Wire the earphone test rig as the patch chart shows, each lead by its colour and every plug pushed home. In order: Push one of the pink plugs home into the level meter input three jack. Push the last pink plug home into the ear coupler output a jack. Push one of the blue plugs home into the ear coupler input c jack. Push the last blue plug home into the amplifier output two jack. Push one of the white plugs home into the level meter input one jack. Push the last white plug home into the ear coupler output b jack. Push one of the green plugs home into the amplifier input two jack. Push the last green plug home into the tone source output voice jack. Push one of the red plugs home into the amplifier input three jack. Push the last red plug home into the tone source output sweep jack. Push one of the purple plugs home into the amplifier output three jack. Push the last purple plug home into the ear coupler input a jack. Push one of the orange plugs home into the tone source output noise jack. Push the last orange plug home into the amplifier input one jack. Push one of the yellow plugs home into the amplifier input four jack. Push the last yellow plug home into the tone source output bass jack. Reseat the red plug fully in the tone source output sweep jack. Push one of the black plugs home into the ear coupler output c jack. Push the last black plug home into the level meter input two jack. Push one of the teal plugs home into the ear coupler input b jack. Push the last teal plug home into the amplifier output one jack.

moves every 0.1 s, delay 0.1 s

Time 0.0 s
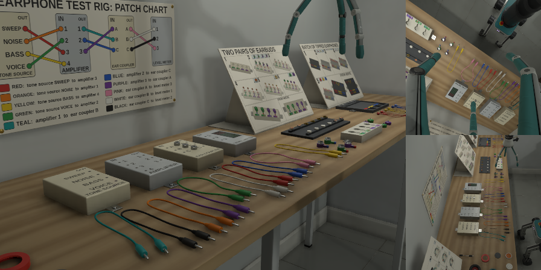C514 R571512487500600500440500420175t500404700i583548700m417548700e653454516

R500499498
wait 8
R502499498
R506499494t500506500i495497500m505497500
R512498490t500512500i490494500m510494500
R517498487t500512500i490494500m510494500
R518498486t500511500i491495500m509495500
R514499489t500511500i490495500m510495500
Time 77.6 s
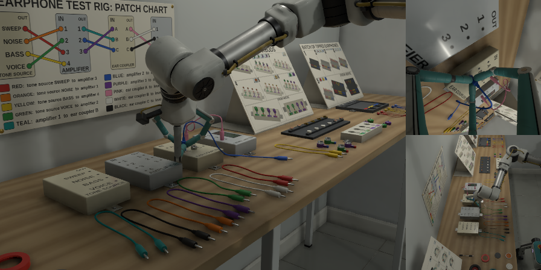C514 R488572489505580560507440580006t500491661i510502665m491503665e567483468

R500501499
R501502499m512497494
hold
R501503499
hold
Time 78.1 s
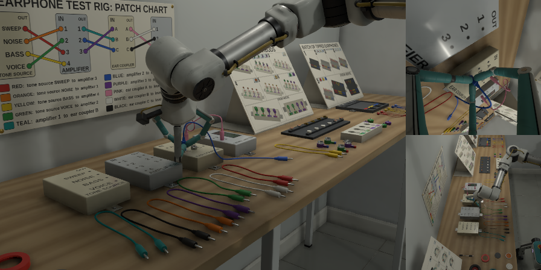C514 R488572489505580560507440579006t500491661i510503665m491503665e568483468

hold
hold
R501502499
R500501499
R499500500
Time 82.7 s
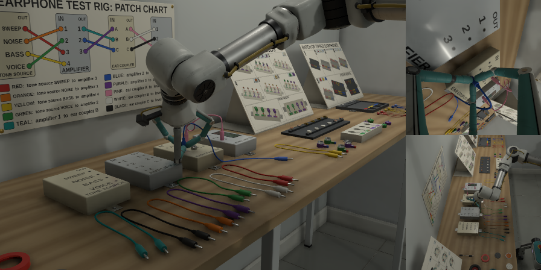C514 R487573488505580560508440579006t500491662i509504665m491504665e567485469

R500506498m511495495
R500505498t500498501i493498497m507497497
R500503498t500494504i500502501m500501501
R501502498t500492506i505504503m495504503
R501498498497500500500t500494504i506504503m495504503
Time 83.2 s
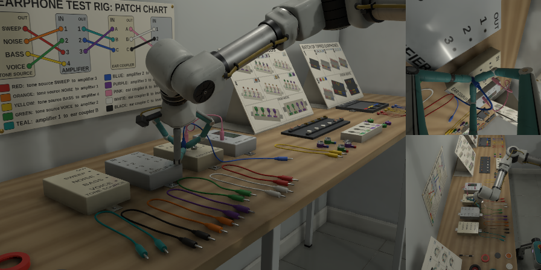C514 R487574488505580560508440580012t500488664i511506666m489506666e567485468

R501494499494500500500t500495504i505504502m495504502
R501492499487500501500t500495503i502502500m498501500
R501489499482500501500t500496502e518493508
R500488498481500502500t500497501i499499500m501499500e516492507
R500489498484500502500t500501500e514495506
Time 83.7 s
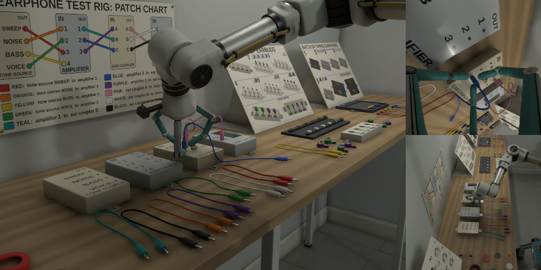C514 R488572487505588548508452587023t500482668i515509667m485509667e571484470

hold
Rt500502499
R500498499498500500500
hold
hold
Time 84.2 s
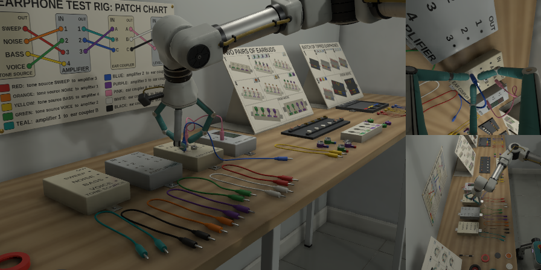C514 R487570486503593538508462592020t500484667i514508667m486508668e574482472

hold
Rt500503500i498499500m503499500
Rt500505500i496498500m504497500
Rt500505500i496498500m504497500
Rt500505500i496498500m504497500
Rt500501500i499500500m501500500
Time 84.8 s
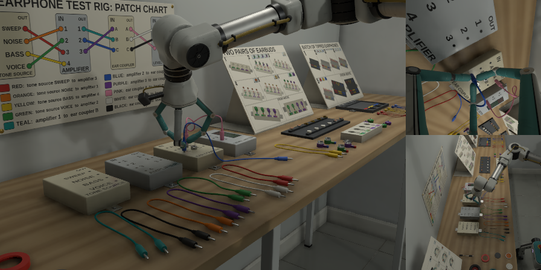C514 R487570487503593538509462592012t500488667i511506667m489506668e574482472

Rt500505497i494496496m507497496
Rt500510494i487493492m513493492
Rt500513492i484491490m517491489
Rt500509494i486492492m514492491
Rm514492492
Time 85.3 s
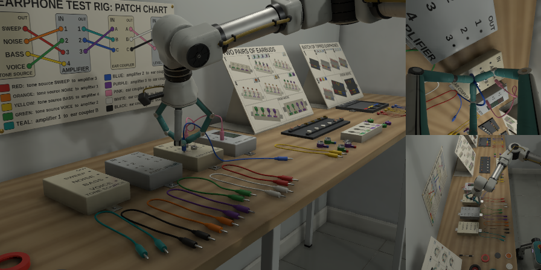C514 R487570487503593538508462592005t500493665i509505666m491505667e574482472

Rt500508496i487493493
Rm513493493
Rt500507496i488493493
R500500498m512493493
R500502498i489494494
R500504498t500506497m511494494
R500508498
R500511498
R501513498
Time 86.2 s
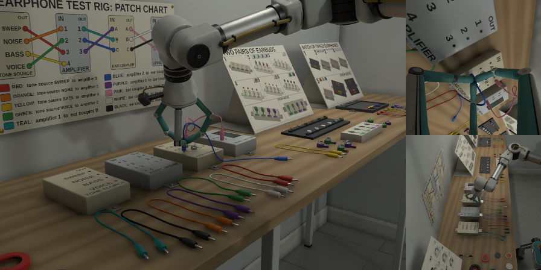C514 R487570487503593538509462592005t500494665i509505666m491505667e574482472

R501514498
R501515498t500506497m513492493
Ri488491494
Rt500506498i486491493m515491492
hold
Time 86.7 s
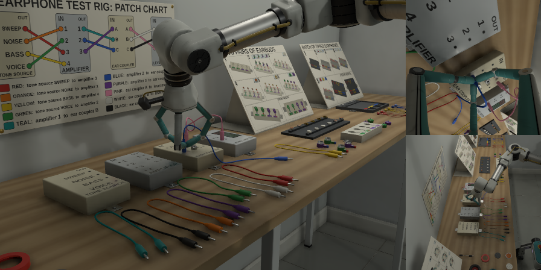C514 R487573486503593538509462592004t500496662i509506666m490506667e574484472

hold
R501506499t500501503i489492498m512492497
R501504499t500485520i505502517m496502516
R501502499t500458534i523512527m477512526
R501498500t500455529i532520525m468519525
R502497499t500452522i530518515m467519516
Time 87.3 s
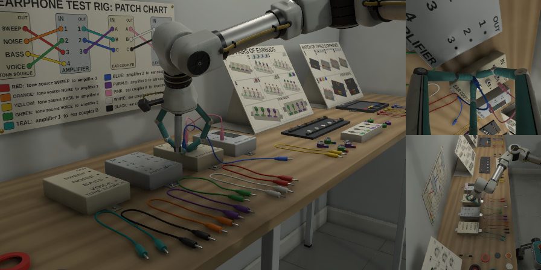C514 R487571486502592538509462592031t500488683i524514689m476513689e574483472

R501502499t500450514i518511507m476516508
R501502497499500499500t500449509m491506503
R501500496497500499500t500447506i503501501m499501500
R501499496491500500500t500446503m503499499e505497502
R502499498485500500500e509500504
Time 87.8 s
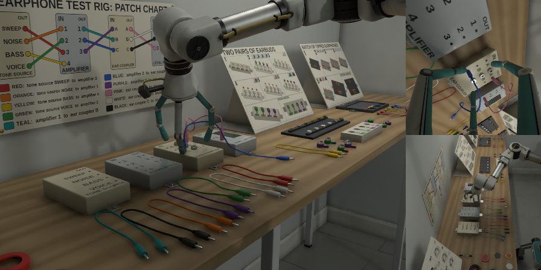C514 R487567486503593536509464593098t500448699i549528700m450529700e575482472

R500486504481500502500t500504501
R502483502477500503500t500515502
R501487504477500503500t500516501
R501490503479500502500t500508500
R500492502486500502500
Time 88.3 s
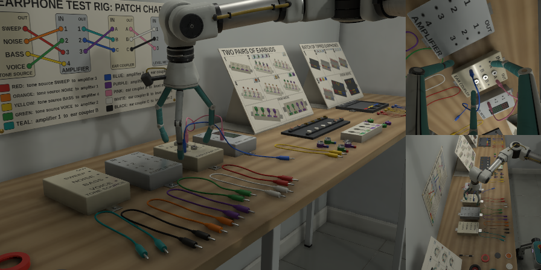C514 R487565486501599513509487599101t500441700i549528700m452528699e578482473

R500494500492500501500
hold
hold
hold
hold
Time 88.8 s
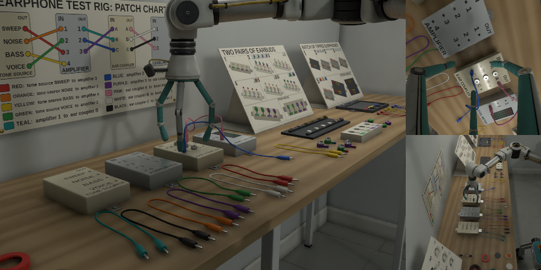C514 R487563486500600500509500600099t500444700i549528700m452528699e579483474

R501498498
R501496498
R501494499
R501492499
R500492499
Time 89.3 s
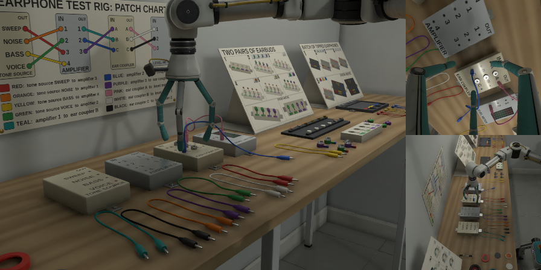C514 R487563486500600500509500600099t500444700i549528700m452528699e579483474

R500491498
R500491498
R500491498
R500491499
R500491499
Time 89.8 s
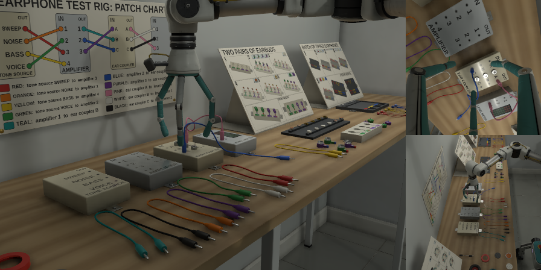C514 R487560486500600500509500600100t500444700i549528700m452528699e579481474

R501491499
R501491498
R501491498
R500491498
R500491498e497494498
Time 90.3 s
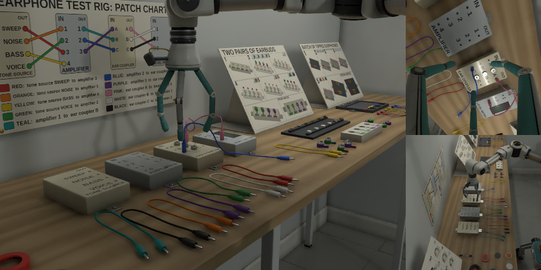C514 R487557486500600500509500600100t500444700i549528700m452528699e580480474

R500491499e497494498
R501491499
R501491499
R501491499
R500491498
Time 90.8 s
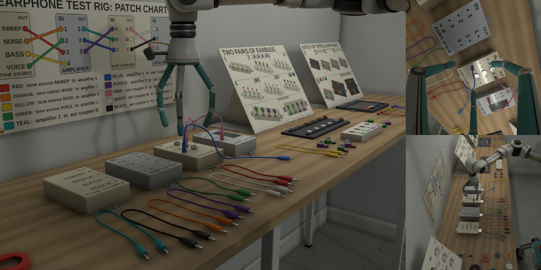C514 R487554486500600500509500600100t500444700i549528700m452528699e579478473

R500491498
R500491498
R500491499
R500491499
R500491499
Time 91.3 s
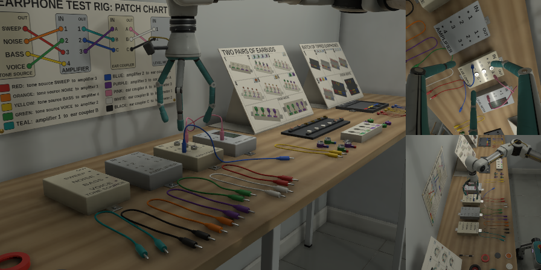C514 R487551486500600500509500600100t500444700i549528700m452528699e580477473

R501491498
R501492498
hold
hold
hold
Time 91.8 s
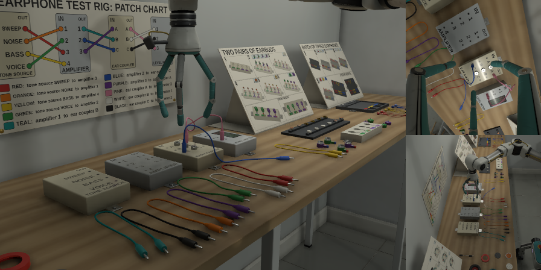C514 R488548486500600500509500600100t500444700i549528700m452528699e580476473

R500494499t500502500i499499500m502499500
R500487499t500508500i494497500m507496500
R500477498t500512500i490495500m510494500
R501468498t500512497i490494500m510494497
R504464499500497499500t500512484i490494488m510494485
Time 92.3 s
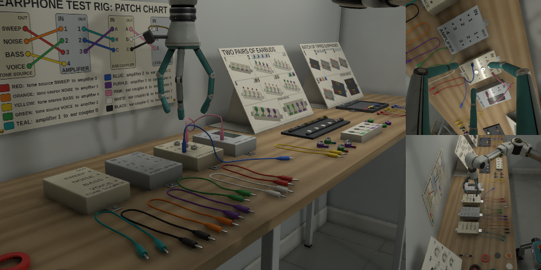C514 R488543486500600500509500600077t500456699i540523700m461523699e579473472

R507464500500494499500t500512473i489494476m510494474
R513475502499490499500t500512474i490494471m510494474
R518487504498486498500t500511485i492495481m509495484e512497503
R524500506498481498500t500510495i492495491m509495494e516501506
R527510507498478497500i492496498
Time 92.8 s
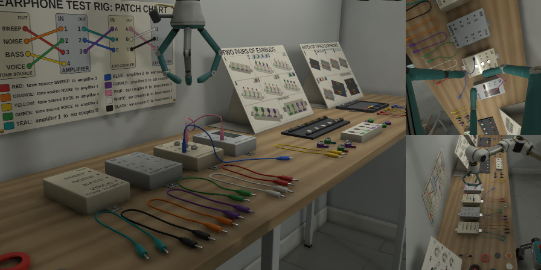C514 R492534487501600499498501600040t500474668i524514669m477513668e581470472

R530516507498476497500t500505499i495497499m505497499
R531519507497475497500t500504500i496498500m503498500
R531520507497475497500t500505497i495497497m506496497
R531520507497475497500t500501500i498499500m501499500
R531520507497475497500t500500501
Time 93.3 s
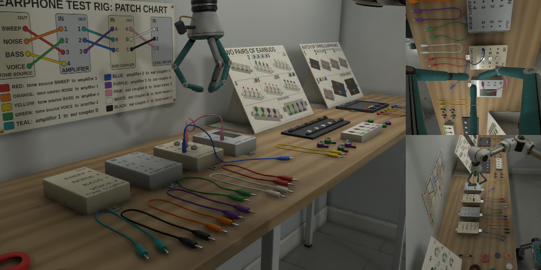C514 R503541490505600497466505594020t500483666i515508666m486508666e590473476

R531519507497475497500
R531520507497475497500
R531520507497475497500
R531520507497475497500e519510505
R531520506497475497500
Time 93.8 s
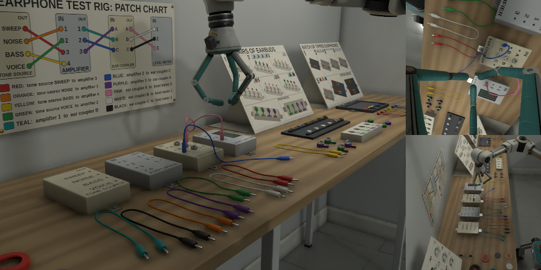C514 R517550494511599495434511574022t500482668i515509667m485509667e600479479

R531520507497475497500
R531519506497476497500
R531519506497476497500
R531519506498475497500
R530519507498475497500
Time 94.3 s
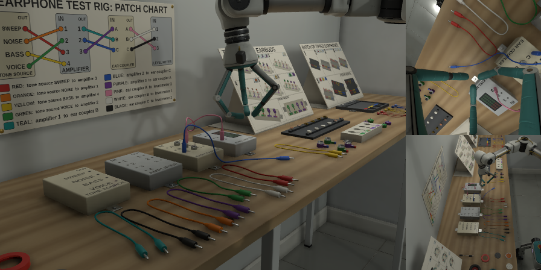C514 R530558497516599496414516548022t500482668i515509667m485509667e608483480

R531520507497475497500
R531520507497475497500e520508501
R530520506497476498500
R528517506498478498500
R524515505498480498500
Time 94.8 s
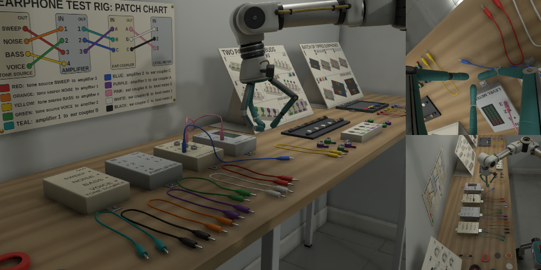C514 R542566500520598498403520517022t500482668i515509667m485509667e617486481

R519511503499485498500
R513508502499489498500
R508504500
hold
R502499499500499500500
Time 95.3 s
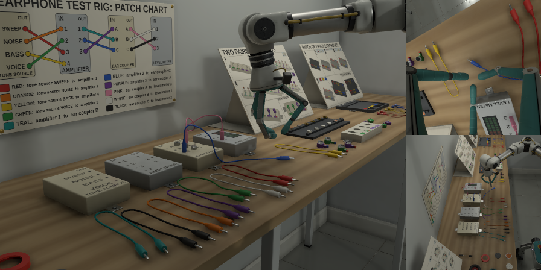C514 R547570502522597500403522502022t500482668i515509667m485509667e620488481

hold
hold
hold
R501502497
R502505496500499500500
R504512493500498500500
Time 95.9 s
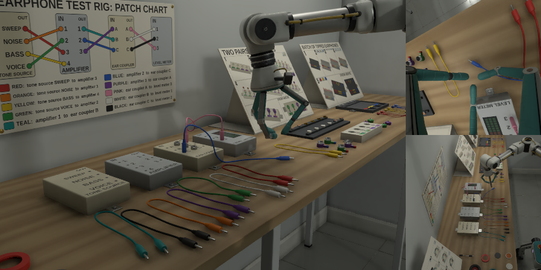C514 R547570502522598500402522501022t500482668i515509667m485509667e621488481

R506517490
R508522488500497500500
R509525487500497500500
R508525489
R505522491500498500500
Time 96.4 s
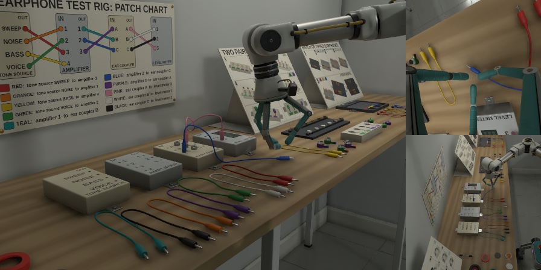C514 R550577499522597501403522498022t500483668i515509667m485509667e623491481

R503518494
R501513496e499503500
R501509498
R500505498
hold
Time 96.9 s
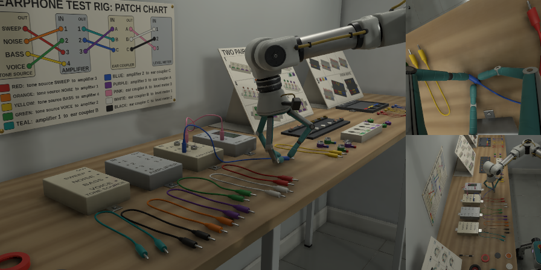C514 R551584497522597501403522497022t500483667i515509667m485509667e624493480

R500504499
hold
Rt500500502
hold
hold
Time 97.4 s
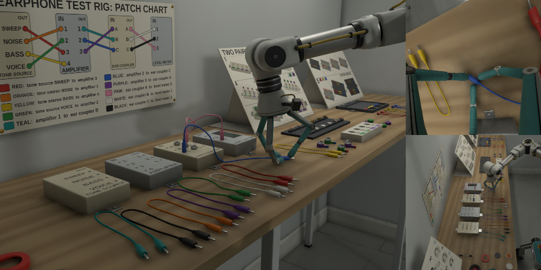C514 R551584497522597501403522497022t500482666i515509667m485509667e623493480

Rt500498501i496498500m504498500
hold
Rt500499501i496498500m504498500
Rt500499501i496498500m504498500
Rt500499501i500500501m504498500
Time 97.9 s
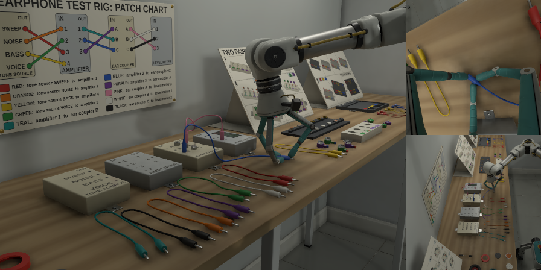C514 R551584497522597501403522497017t500481666i511507667m489506667e623493480

Rt500500501i499500500m501500500
Rt500504499i496498498m503498498
hold
hold
hold
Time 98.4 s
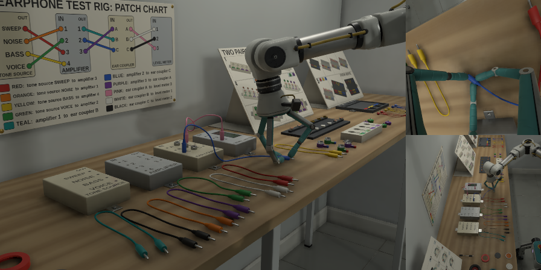C514 R551585497522597501403522497015t500481665i511506666m490505667e623493480

R501500498
R500498498
R499492498t500502500
R497485498500501501500
R492475496501503504500
R486467495502505506500t500502499i496498498m505498498
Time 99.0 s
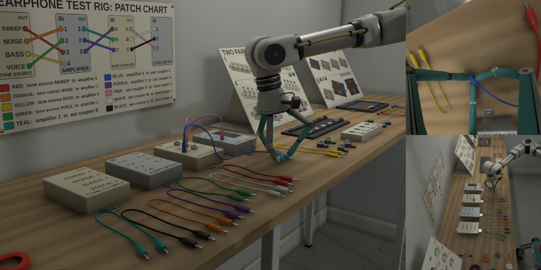C514 R550583497522598501402522497014t500482666i510505667m490505667e623493480

R478458493503507509500t500503499i495498497m506498497
R471453491504509511500t500505498i493497496m507497496
R466450490505511513500i492496496m507497496e501483499
R463448489505512514500t500506497m508496496
R461447488505513515500i491496496
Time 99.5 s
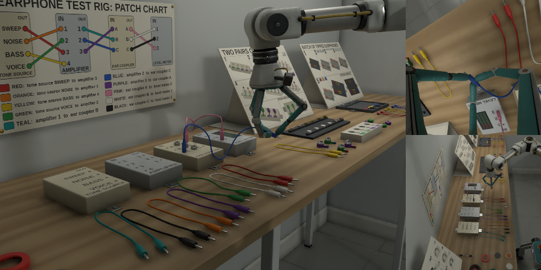C514 R538564494507600505401506510012t500483666i510505666m491504666e625487480

R460447488505513515500t500507497i491495496m509496496
R459452487505513515500t500507496i490495495m510495495
R456457486505512516500t500508496
R452467485505512516500t500509495i489494494m511495494
R448476483505513516500e480493500
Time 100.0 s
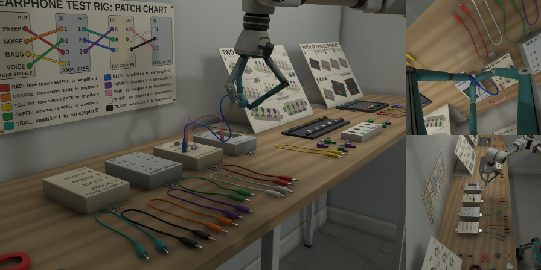C514 R522548491490599511404487526012t500484666i509505666m491504666e622483480

R444486482505513516500
R440493480506513516500
R439498480506513516500
R437500479506513517500
R437500479506513517500
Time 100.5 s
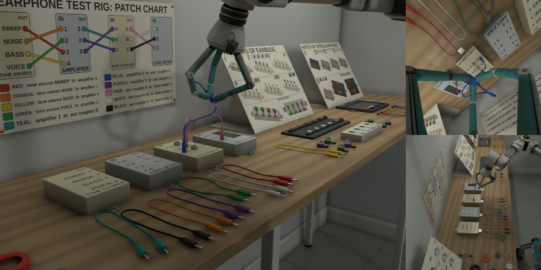C514 R496543484471593523416464541011t500484666i509505666m491504666e608482480

R438500479506513517500e458508496
R441503480505512516500
R445507482505511515500
R455515486504509512500
R465522490503507509500
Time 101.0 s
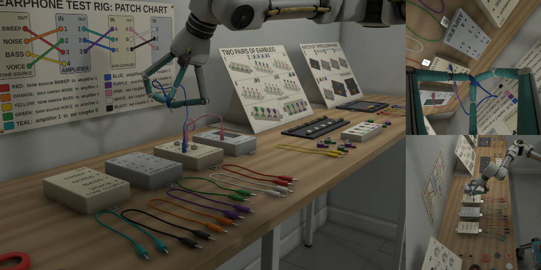C514 R472545478458584535433446551011t500484666i509505666m491504666e591486478

R476532495502504506500
R486539499e490523498
R492542501e495523499
R496540501e497521499
R498535500e498519499
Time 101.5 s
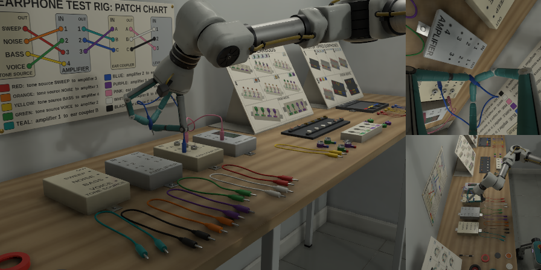C514 R465559478456581538438442552011t500484666i509505666m491504666e585494477

R499528499
R499519499501500501500
R500512499
R500506499
Rt500510494i488495494m511495495
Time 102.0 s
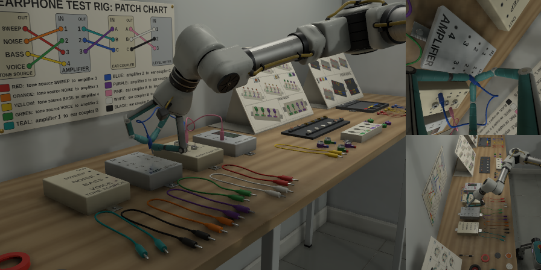C514 R465567478455581538438441552011t500484666i509505666m491504666e585498476

hold
hold
hold
hold
R499500500
R498501501
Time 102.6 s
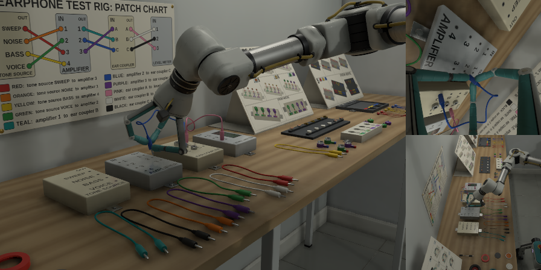C514 R465568478455581538438441552011t500484665i509505666m491504666e585499476

R496503502
R496504502501500501500
R497505501
R499506500
R502504498
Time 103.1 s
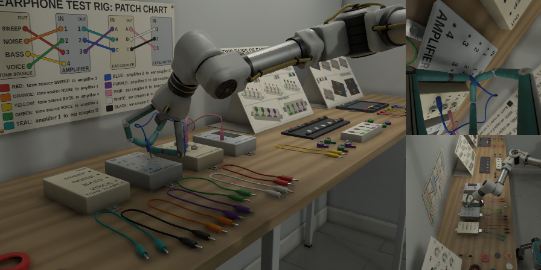C514 R464570479454580539439440552011t500484665i509506666m491505666e584500476

R504504496
R505503495
R505502494t500507496i488493494m512495494
R505502494
R505504494t500502499i489493493m512494492
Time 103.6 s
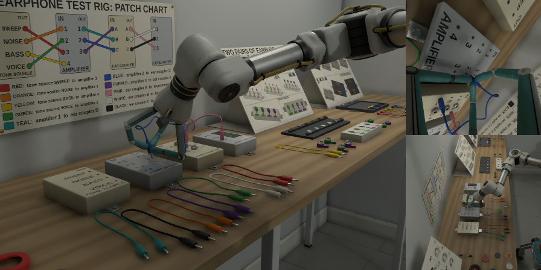C514 R465570478454580539439440551006t500491661i509505666m491504666e585501476

R504508496m512495493
R502510497t500499501
R502511498i489495494
R501510498t500500501i489496495
Rt500501500m512496495
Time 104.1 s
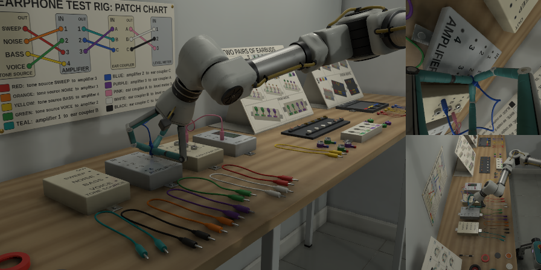C514 R466571477454580539439439551006t500491661i509503665m491503665e586502476

R500508499
hold
Rm511496495
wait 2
R501506499
R501505499
R501505500
R502504501
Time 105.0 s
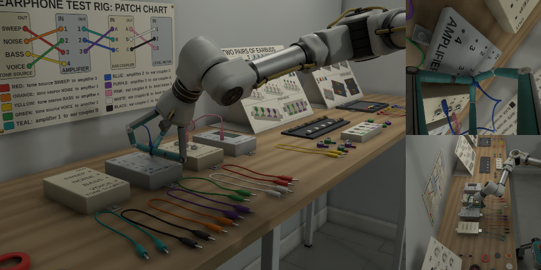C514 R466572477454580539439440551006t500492661i509503665m491503665e586502476

Rt500501500
R503504502
Ri489496496
Rm511496496
hold
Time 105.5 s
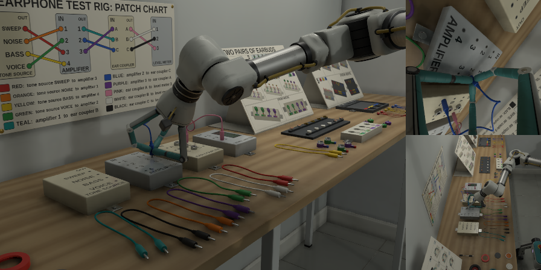C514 R466572478454580539439440551006t500491661i509503665m491503665e586502476

Rt500502499
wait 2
R501505500
R500505500
R500506499e499500500
R499507498
hold
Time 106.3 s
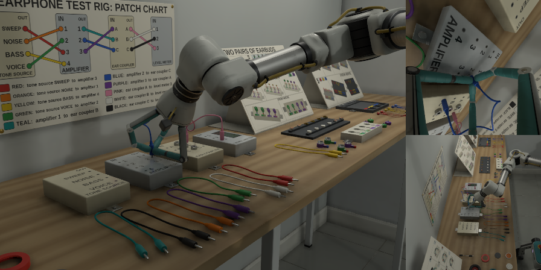C514 R466572478454580539439439551005t500492660i509503665m491503665e586502476

R500508499
R500508499
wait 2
R500507499
R500506499
R501505498
R501506498
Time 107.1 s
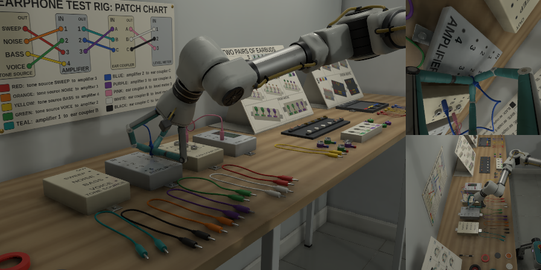C514 R466572477454580539439440551005t500492660i509504665m491503665e586502476

R502507498
R502508498
R502510498
R501510498
hold
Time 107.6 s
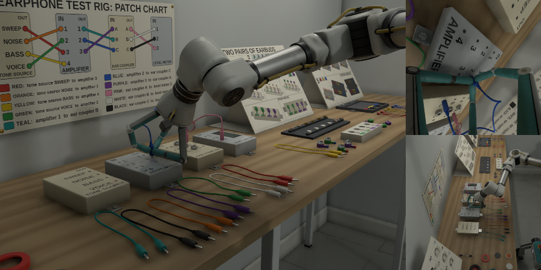C514 R466572477454580539439439551005t500493660i509504665m491503665e586502476

hold
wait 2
R501507498
R502506498
Ri489496496
R502508498
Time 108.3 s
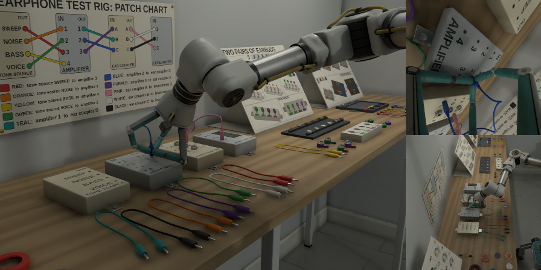C514 R466572477454580539439440551005t500493660i509504665m491503665e586502476

R502509497
R502510497
R502511498
Rt500498502i489494495m512495494
hold
